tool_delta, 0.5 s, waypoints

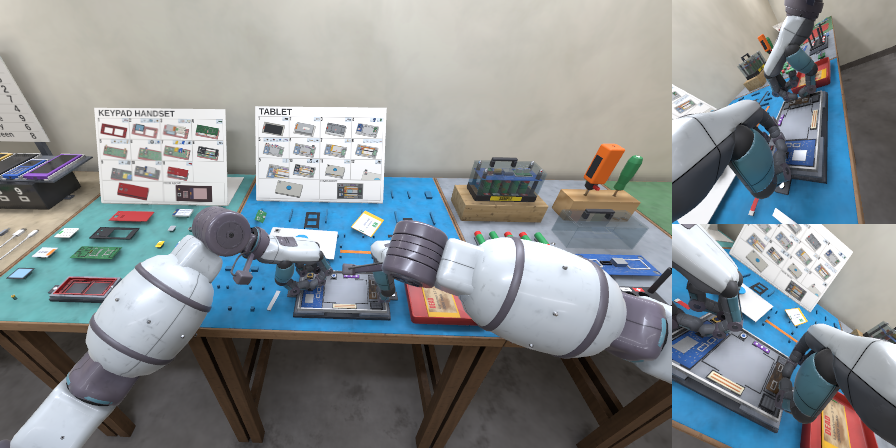R 102 532 464, 1 100 3, 3 -3 100, 0, tips 24 44 133, 27 68 135, 9 54 83. L -60 540 476, 16 99 3, -87 15 -47, 0, tips 24 -50 128, 30 -66 134, 9 -56 79. Base. Camera 555, 0 60 80, 100 0 0

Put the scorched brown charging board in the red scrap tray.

R500501495500500500500t501506497i501495497m500502495 L499500512501501500500t500500502i500501500m500500501 B500500500
